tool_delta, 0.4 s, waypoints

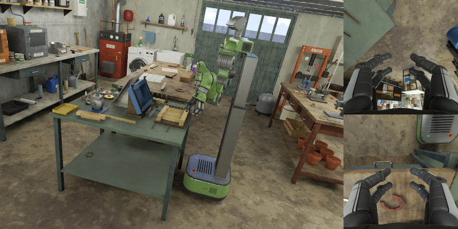R 377 701 2489, 0 100 0, -21 0 -98, 42, tips 18 -29 147, 18 29 147, -18 29 147, -18 -29 146. L 215 574 1424, -33 90 -27, 61 -1 -79, 40, tips 19 28 146, 18 -28 146, -18 -28 146, -18 28 146. Base. Camera 833, 6 39 92, 99 -14 0

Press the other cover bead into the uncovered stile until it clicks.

R500499501500500500501t500500501i500500500m500500500r500500500 L501499499500500500499i500501501m500501501r500500500 B500512500
